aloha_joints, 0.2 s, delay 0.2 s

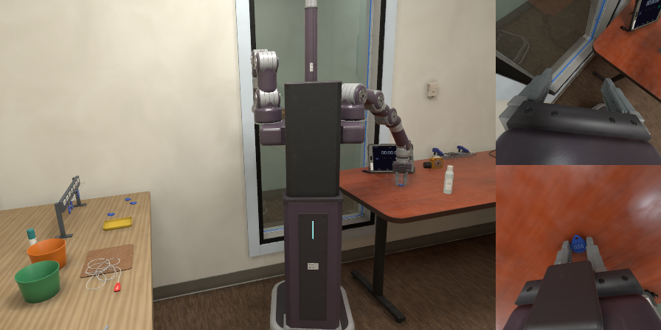R joints 45 103 9 28 -1 41 149, 407 -533 16, -2 0 -100, 23 97 0, 31. L joints 13 -2 73 94 118 38 14, 441 154 319, 58 -41 -70, -61 -79 -4, 94. Torso joints 869. Base. Camera -1585 94 710, 95 12 -27, 11 -99 -5
[0.233, -0.036, 1.281, 1.648, 2.062, 0.656, 0.246, 1.00, 0.777, 1.801, 0.149, 0.489, -0.012, 0.715, 2.604, 0.33, 0.869, 0.000, 0.000, 0.000]

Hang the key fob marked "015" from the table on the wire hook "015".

[0.233, -0.037, 1.281, 1.648, 2.062, 0.656, 0.246, 1.00, 0.778, 1.546, 0.294, 0.673, -0.013, 0.641, 2.606, 0.29, 0.869, 0.000, 0.000, 0.000]
